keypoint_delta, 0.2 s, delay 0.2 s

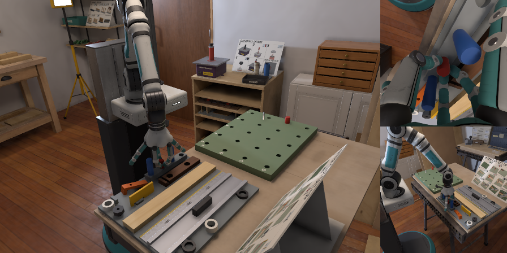R -139 607 897, 0 100 0, 38 0 -92, 17, tips 0 -17 146, 103 -33 137, 9 13 146, -9 13 146, -105 -34 136. Base. Camera 1523, -2 46 89, 100 5 0

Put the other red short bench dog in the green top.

R501481500505500486493500513t500519488i497501502m490485490r510486490l511503506
